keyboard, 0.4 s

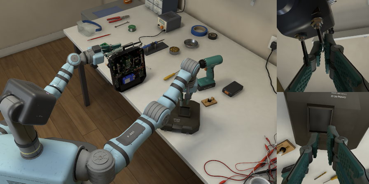R 219 929 933, 3 99 16, -99 2 11, 15. L -96 794 1160, 86 4 50, -49 -17 86, 6. Camera 1043, 0 68 73, 100 0 0

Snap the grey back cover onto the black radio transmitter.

R> d3 r4 s14 k2 e4 j1 L> x6
